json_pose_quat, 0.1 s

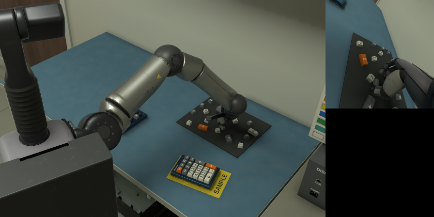R 180 -650 828, 0 0 -100, 93 -37 0, 9, tips 15 24 90, 14 55 92, 6 37 62, -9 34 55. Base. Camera -682 65 1787, 68 -38 -62, -48 -88 1
{"arm": {"position": [0.180, -0.650, 0.828], "rotation": [0.000, 0.829, 0.560, 0.002], "gripper": 0.009, "thumb": [0.015, 0.024, 0.090], "index": [0.014, 0.055, 0.092], "middle": [0.006, 0.037, 0.062], "ring": [-0.009, 0.034, 0.055]}, "base": [0.000, 0.000, 0.000]}

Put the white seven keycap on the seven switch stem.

{"arm": {"position": [0.178, -0.652, 0.826], "rotation": [0.000, 0.831, 0.556, 0.002], "index": [0.014, 0.054, 0.092]}}
